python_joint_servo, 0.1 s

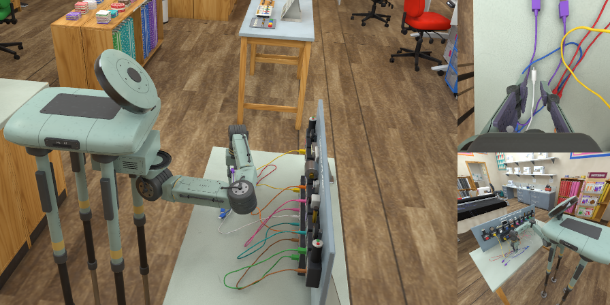R joints 21 96 -75 125 104 -93 5, 502 278 68, -2 10 -99, 98 18 0, 24. Torso joints 583. Base. Camera 672 -1475 1259, -10 85 -52, 99 13 3
arm.servo_j([0.373, 1.679, -1.304, 2.184, 1.809, -1.616, 0.094])
arm.gripper.move(0.024)
torso.move(0.583)
base.move(0.000, 0.000, 0.000)

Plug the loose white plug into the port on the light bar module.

arm.servo_j([0.379, 1.669, -1.316, 2.191, 1.794, -1.609, 0.096])
